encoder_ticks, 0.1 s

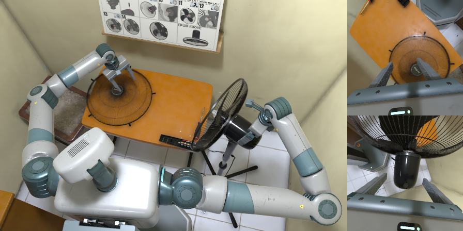R joints 126 99 -108 129 -79 96 -21, 369 -486 1055, 12 15 -98, 81 -58 1, 128. L joints 67 26 -71 78 -104 84 92, 692 114 842, 0 -21 -98, -70 70 -15, 87. Torso joints 723. Base. Camera -163 -246 2259, 43 6 -90, 8 -100 -3
3484,3176,818,3519,1148,3145,1804,128,2805,2341,1244,2934,861,3009,3093,87,723,0,0,2048

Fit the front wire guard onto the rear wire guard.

3485,3176,818,3518,1149,3145,1803,128,2815,2340,1229,2879,802,3056,3360,87,723,0,0,2048
